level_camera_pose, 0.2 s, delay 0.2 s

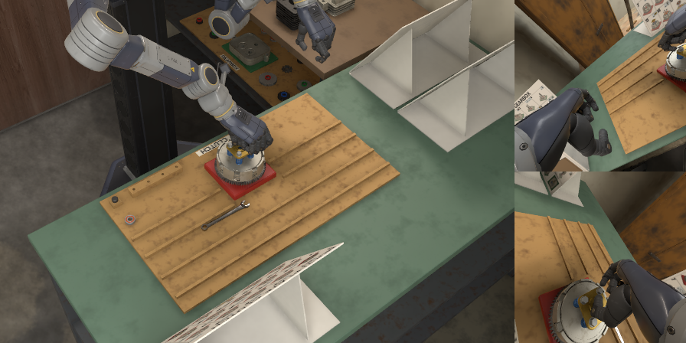R 24 1196 1086, 3 100 -2, 97 -3 -25, 9, tips 17 30 107, 18 64 108, 6 44 74, -10 40 66, -21 39 59. L 179 1101 1332, 0 100 0, -62 0 79, 24, tips 16 -20 106, 16 -74 108, 6 -44 74, -10 -40 66, -22 -39 59. Base. Camera 1303, 3 76 65, 100 -3 0
R506799522503600498597497475009t500500500i500500500m500500500r500500500l500500500 L545775583500600500438500579024t500500500i500500500m500500500r500500500l500500500 B500500500

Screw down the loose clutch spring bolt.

R507799522503600501591496542009t500500499i500501500l500499501
